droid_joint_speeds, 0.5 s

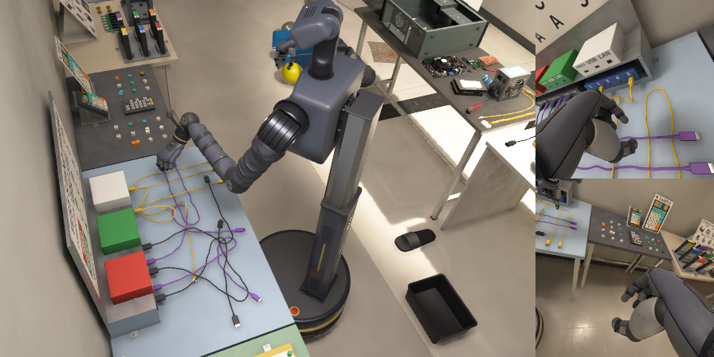R joints -16 50 40 121 84 -90 -12, 367 -398 294, -9 18 -98, 90 43 0, 16, tips 15 25 125, 15 69 126, 7 43 74, -10 40 66, -22 39 60. L joints 22 1 -21 85 -31 -103 89, 553 213 97, 9 1 -100, -24 -97 -3, 15, tips 14 -26 125, 15 -68 125, 6 -44 74, -10 -40 66, -22 -39 59. Torso joints 821. Base. Camera -358 1142 1423, 30 -60 -74, -87 -49 5

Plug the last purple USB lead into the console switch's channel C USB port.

[0.00, 0.00, 0.00, 0.00, 0.00, 0.00, 0.00, 0.84, 0.000, 0.000, 0.000, 0.000, 0.000, 0.000, 0.000, 0.000, 0.000, 0.000, 0.000, 0.000, 0.000, 0.000, 0.000, 0.05, 0.02, -0.32, -0.25, 0.25, 0.42, -0.15, 0.84, 0.000, 0.000, 0.000, 0.000, 0.000, 0.000, 0.000, 0.000, 0.000, 0.000, 0.000, 0.000, 0.000, 0.000, 0.000, 0.000, 0.000, 0.000, 0.000]
